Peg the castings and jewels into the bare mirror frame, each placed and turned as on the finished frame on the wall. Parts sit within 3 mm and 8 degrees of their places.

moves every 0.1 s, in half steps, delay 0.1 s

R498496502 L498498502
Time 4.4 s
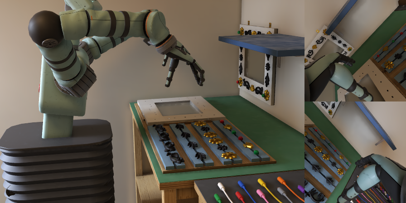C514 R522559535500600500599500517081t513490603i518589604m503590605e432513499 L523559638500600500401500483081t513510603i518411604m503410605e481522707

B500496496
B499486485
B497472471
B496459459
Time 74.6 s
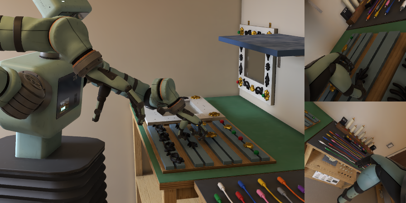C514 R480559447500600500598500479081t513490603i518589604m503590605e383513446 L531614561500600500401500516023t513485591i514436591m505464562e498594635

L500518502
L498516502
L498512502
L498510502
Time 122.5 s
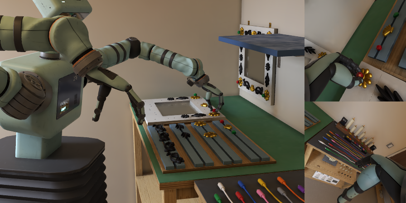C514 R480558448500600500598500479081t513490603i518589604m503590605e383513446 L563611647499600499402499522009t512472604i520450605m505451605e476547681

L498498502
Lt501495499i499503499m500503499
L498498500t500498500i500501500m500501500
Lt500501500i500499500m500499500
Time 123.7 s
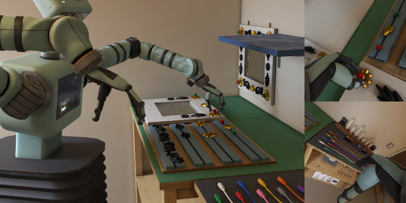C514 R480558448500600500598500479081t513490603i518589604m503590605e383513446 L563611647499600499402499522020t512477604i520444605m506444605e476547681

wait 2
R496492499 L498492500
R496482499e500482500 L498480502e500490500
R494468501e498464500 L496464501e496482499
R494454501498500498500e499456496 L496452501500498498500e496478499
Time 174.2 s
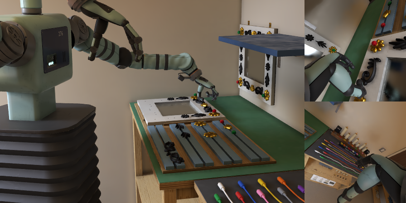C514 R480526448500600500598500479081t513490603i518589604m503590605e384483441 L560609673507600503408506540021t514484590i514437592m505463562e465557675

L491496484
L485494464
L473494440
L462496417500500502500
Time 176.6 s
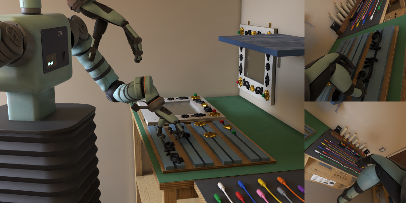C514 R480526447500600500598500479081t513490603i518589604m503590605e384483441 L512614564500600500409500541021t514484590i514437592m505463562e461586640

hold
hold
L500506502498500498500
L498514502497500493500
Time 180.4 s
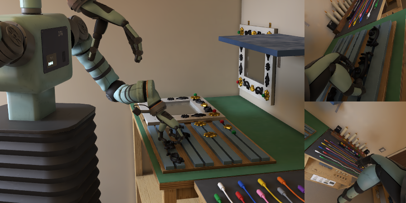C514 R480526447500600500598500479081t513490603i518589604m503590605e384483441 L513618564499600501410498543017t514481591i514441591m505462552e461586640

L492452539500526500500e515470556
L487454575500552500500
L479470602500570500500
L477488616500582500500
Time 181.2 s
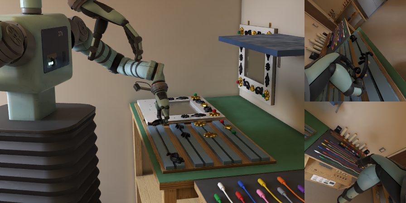C514 R480525448500600500598500479081t513490603i518589604m503590605e384484441 L506608598501600502471498596017t514481591i514441592m505462552e458560678

L480496620498586500500
L478496620498586500500
L476496620498586500500
L478498620500586500500
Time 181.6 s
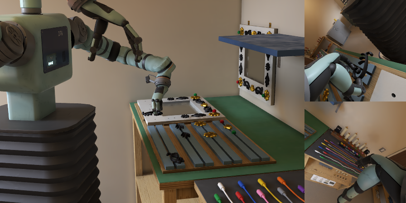C514 R480526447500600500598500479081t513490603i518589604m503590605e384484441 L502608624503600500535499594017t514481591i514441592m505462552e454549686

L478498620500586500500
L478496620500586500500
L475498622502588500500
L475498622502588500500
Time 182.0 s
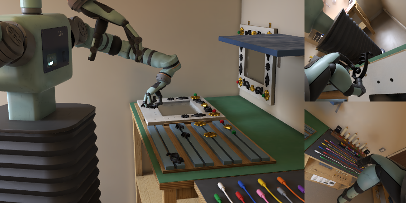C514 R480526448500600500598500479081t513490603i518589604m503590605e384484441 L498608650503600496585500553017t514481591i514441592m505462552e454543687

L475498622500586500500
L476500618500584502500
L478508610502578500500
L481518594502568500500e464526507
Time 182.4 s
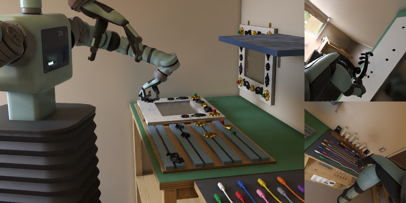C514 R480526448500600500598500479081t513490603i518589604m503590605e384483441 L493608679500600493599499484017t514481591i514441592m505462552e449539691

L488528559502544500500
L493532525502518500500
L496520507
Lt500488495
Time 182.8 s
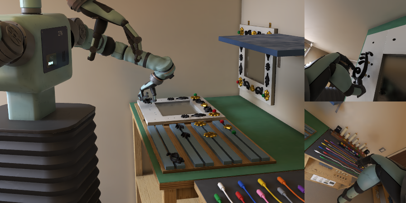C514 R480526448500600500598500479081t513490603i518589604m503590605e384484441 L491615690497600494591500459017t514481591i514441592m505462552e446546690

L498498498502502498500
hold
hold
hold
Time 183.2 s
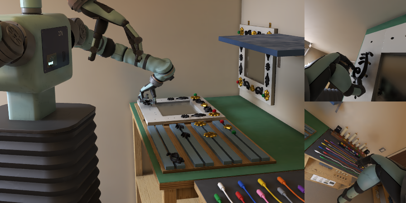C514 R480526448500600500598500479081t513490603i518589604m503590605e384484441 L491615690498600495591500458017t513481591i514441592m505462552e446546690

hold
hold
hold
L498496498
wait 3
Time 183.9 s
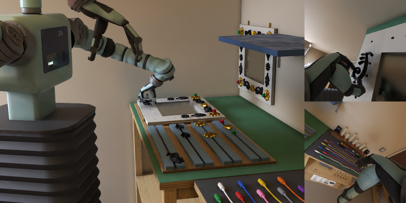C514 R480526448500600500598500479081t513490603i518589604m503590605e384484441 L491615690498600495591500458017t513481591i514441592m505462552e446546690

L500498500499496504500
L500500500498494508500
L500498500499496506500
hold
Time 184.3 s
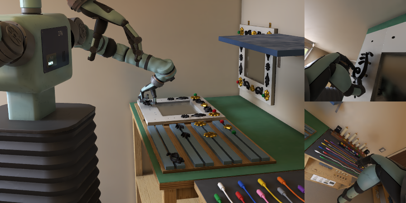C514 R480526448500600500598500479081t513490603i518589604m503590605e384484441 L491615690494600494592503461017t513481591i514441592m505462552e448546689

hold
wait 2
L498498502
hold
hold
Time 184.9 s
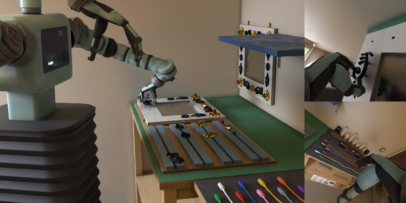C514 R480526448500600500598500479081t513490603i518589604m503590605e384483441 L491615690494600494592503461017t513481591i514441592m505462552e448546689

hold
L496496497
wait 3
L500498500
hold
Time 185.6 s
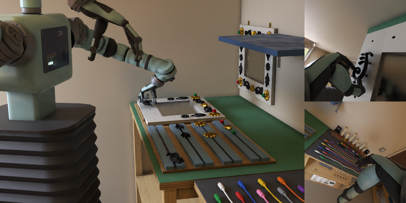C514 R480526448500600500598500479081t513490603i518589604m503590605e384484441 L491615690494600494592503461017t513481591i514441592m505462552e448546689

L498500500
L498500500
hold
L498498500
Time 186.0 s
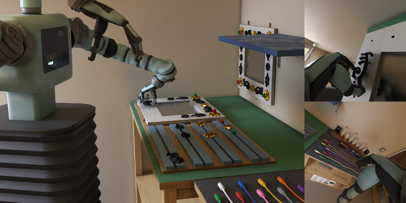C514 R480526448500600500598500479081t513490603i518589604m503590605e384484441 L491616690494600494592503461017t513481591i514441592m505462552e448546689

hold
hold
hold
L498498502
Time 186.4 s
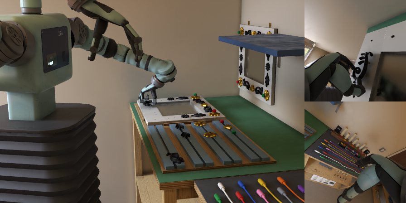C514 R480526448500600500598500479081t513490603i518589604m503590605e384484441 L491616690494600494592503461017t513481591i514441592m505462552e448547689

hold
hold
hold
L498500500
L498502500
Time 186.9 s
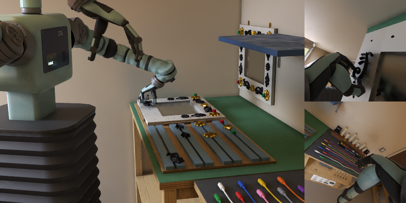C514 R480526448500600500598500479081t513490603i518589604m503590605e384484441 L491616690494600494592503461017t513481590i514441592m505462552e448547689

hold
hold
hold
L498502500
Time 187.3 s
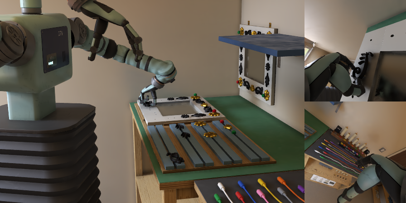C514 R480526448500600500598500479081t513490603i518589604m503590605e384484441 L491617690494600494592503461017t513481590i514441592m505462552e448547689

L498504500t501491497i501509497
L498502500t500497499i500503499
Lt500501500i500499500
Lt500502500
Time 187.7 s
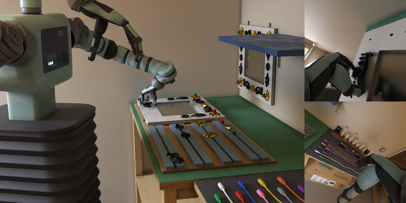C514 R480526448500600500598500479081t513490603i518589604m503590605e384484441 L491618690494600494592503461017t513481591i514440592m505462552e448548688

Lt500503500i500498500
Lt500503500i500497500
Li500497500
Lm500501503
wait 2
Le504490503
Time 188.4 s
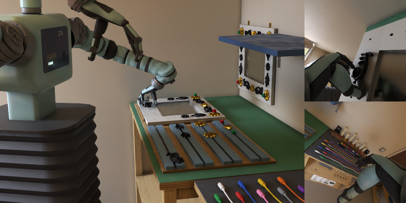C514 R480526448500600500598500479081t513490603i518589604m503590605e384484441 L491618690494600494592503461022t513484591i514437592m505463555e448548688

Le515470505
Le521456506
Lm500500501e526452503
Lm500500503e524454501
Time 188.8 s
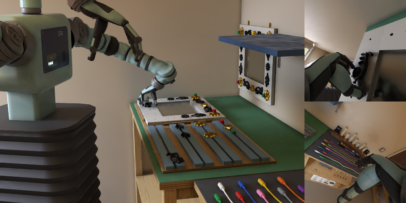C514 R480526448500600500598500479081t513490603i518589604m503590605e384484441 L491618690494600494592503461022t513484591i514437592m505463555e452540689

Le523458498
Lm500500503e527462495
Lm500500502e528464493
L498496500i499500500e528466491
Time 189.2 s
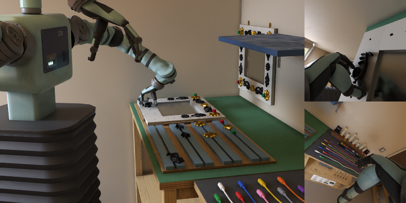C514 R480526448500600500598500479081t513490603i518589604m503590605e384484441 L491618690494600494592503461022t513484590i514437592m505463559e458531688

Li500500499m500500501e524468491
L498492500m500500501e520472492
L498476500500498502500m500500502
L498460487500490502500t501500500
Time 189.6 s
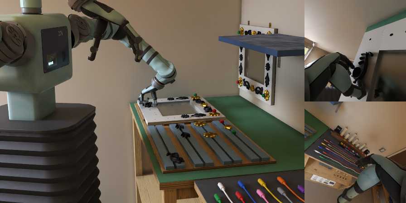C514 R480526448500600500598500479081t513490603i518589604m503590605e384484441 L491617690494600494592503461022t513484590i514437591m505463560e461526687

L504454458500468500500m500500502
L509462426500444498500
L514476403500424500500
L519490387500414500500
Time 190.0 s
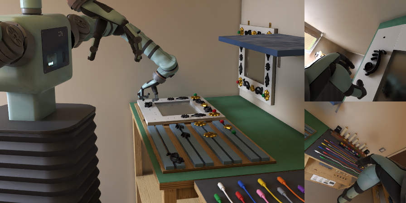C514 R480526448500600500598500479081t513490603i518589604m503590605e384484441 L493609681496600493599503483022t514485591i514437591m505463562e462521687

L520496384502410500500
L518496383500410500500
L515496385500410500500e500496500
L515498385500410500500e500494500
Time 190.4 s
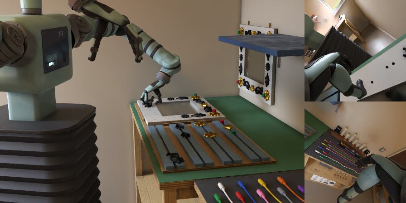C514 R480526448500600500598500479081t513490603i518589604m503590605e384483441 L497608653502600495584502555022t514485591i514437591m505463562e464521686

L518498383500410500500e500496500
L518498383498410500500
L517498385498410500500
L517498395500416500500
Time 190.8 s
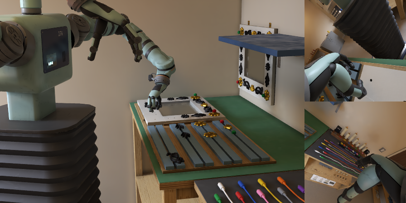C514 R480526448500600500598500479081t513490603i518589604m503590605e384483441 L501608631504600498538501592022t514485591i514437591m505463562e464521685

L512496423498440500500
L506496448496462499500e526488483
L504498460498470500500
L505498464500472498500
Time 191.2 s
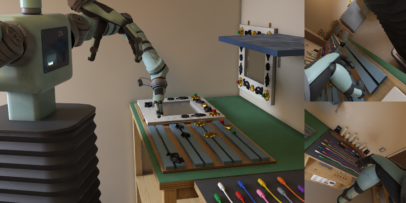C514 R480526447500600500598500479081t513490603i518589604m503590605e384484441 L504608612503600500489501599022t514485591i514437591m505463562e470518681

L503496464500472498500e539472469
L502496462498472502500e525496478
L502498447500466502500e509542496
L509498436500452500500e505578495
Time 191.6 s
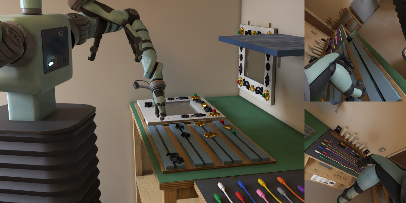C514 R480526447500600500598500479081t513490603i518589604m503590605e384483441 L505608604503600500468500595022t514485591i514437591m505463562e475519677

L514496429498440498500
L519496416500430498500
L521498398500418500500
L521496388498410500500
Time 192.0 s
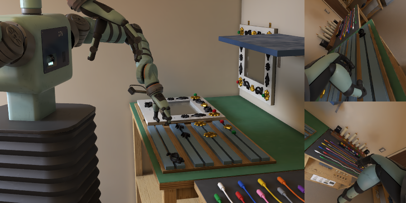C514 R480525448500600500598500479081t513490603i518589604m503590605e384484441 L507608589502600502434500575022t514485591i514437591m505463562e479534672

L521496384498408498500
L520496384500410498500e540584331
L517494385500410498500e522564319
L517496387500410498500e501550313
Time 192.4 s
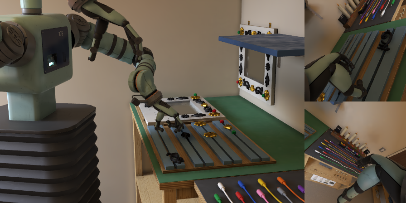C514 R480526447500600500598500479081t513490603i518589604m503590605e384483442 L513608560500600501400499508022t514485591i514437591m505463562e490559632

L515498387498412498500e485526311
L513504395498418500500e475500321
L513512407500426500500
L506522438500448500500
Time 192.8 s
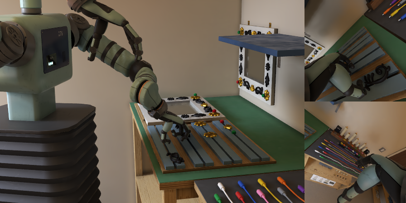C514 R480526447500600500598500479081t513490603i518589604m503590605e384483442 L516609539499600500412500452022t514485591i514437591m505463562e487561602

L499528473500476498500e481480441
L496522497e496486479
L497506504498498500500
hold
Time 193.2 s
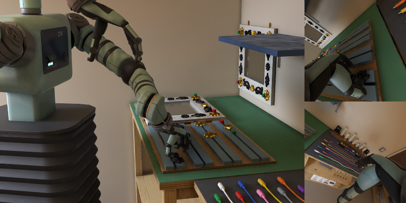C514 R480526447500600500598500479081t513490603i518589604m503590605e384483442 L517614529500600501426501433022t514485591i514437591m505463562e482558585

hold
L498508502502502498500
L496516501505502497500e496496489
L495516503503500496500e498494489
